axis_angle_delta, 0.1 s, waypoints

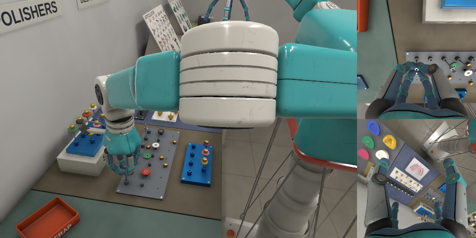R 354 -223 1182, 0 0 -100, 0 100 0, 126, tips 0 -73 123, 72 0 123, 0 72 123, -72 0 123. L 515 295 911, 1 0 -100, 78 -63 1, 5, tips 0 9 125, 9 0 125, 0 -9 125, -10 0 124. Camera 293 676 1341, 20 -81 -55, -96 -26 4

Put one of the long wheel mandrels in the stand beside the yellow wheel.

right position: 0.0 0.1 -0.1; rotation: -0.01 0.07 -1.00 0.7
left position: 0.0 0.0 0.0; rotation: 0.01 0.35 0.94 0.6; gripper: 0.0; thumb: 0.0 -0.6 -0.5; index: -1.2 0.0 -0.7; middle: 0.0 1.1 -0.8; ring: 1.2 0.0 -0.7
